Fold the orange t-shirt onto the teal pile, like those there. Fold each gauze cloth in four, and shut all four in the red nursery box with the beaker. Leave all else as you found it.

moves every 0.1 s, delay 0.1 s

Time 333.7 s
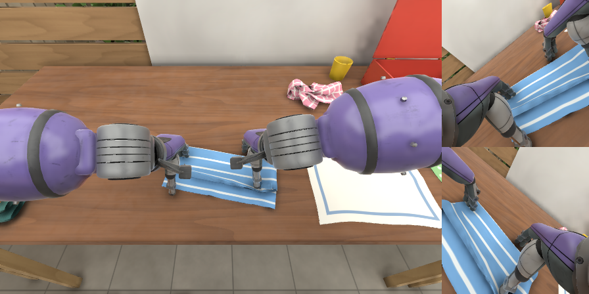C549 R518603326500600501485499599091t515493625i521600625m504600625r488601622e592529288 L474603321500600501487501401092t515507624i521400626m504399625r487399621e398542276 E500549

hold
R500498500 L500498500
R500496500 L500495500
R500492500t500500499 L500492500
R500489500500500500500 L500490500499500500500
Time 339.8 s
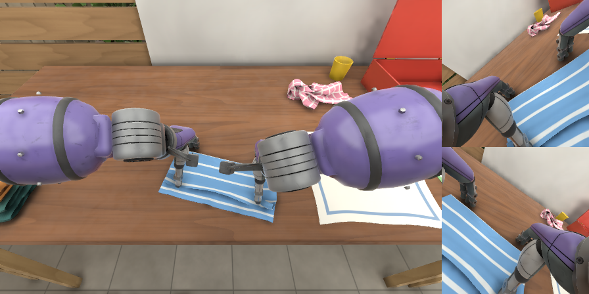C549 R522603318500600500515500599096t515487623i521606624m504606625r488607622e590530290 L478604327500600500478500402096t515513623i521394624m504393625r487393622e401543280 E500549

R499500498 L500500497
R499500498500499500500 L499500497500499500500
R500500497 L499500496
R500500497 L499500496500499500500
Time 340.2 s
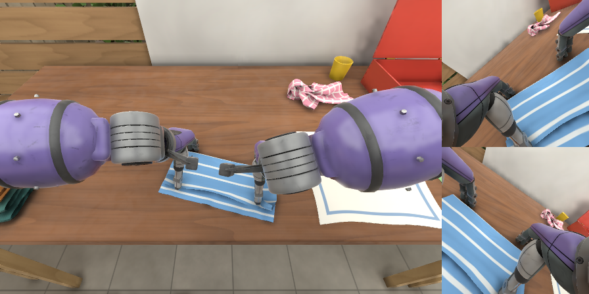C549 R522603317500600500514500599096t515488623i521606624m504606625r488607622e590530290 L478604326500600500479500402096t515513623i521394624m504393625r487393622e401543279 E500549

R500500497 L499500497
R499500498500499500500 L499500497500499500500
R499500498 L499500496
R500500498501499500500 L499500496
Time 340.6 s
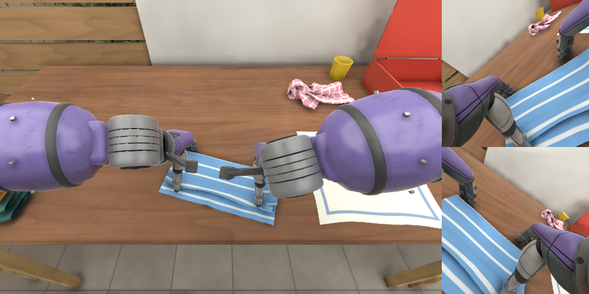C549 R522603316500600500513500599096t515488623i521606624m504606625r488607622e590530290 L477604324500600500480500402096t515513623i521394624m504393625r487393622e400543279 E500549

R500500497 L499500496500499500500e499497500
R500501497500499500500 L500500496
R499501498 L500500497
R499500498 L499500497500499500500
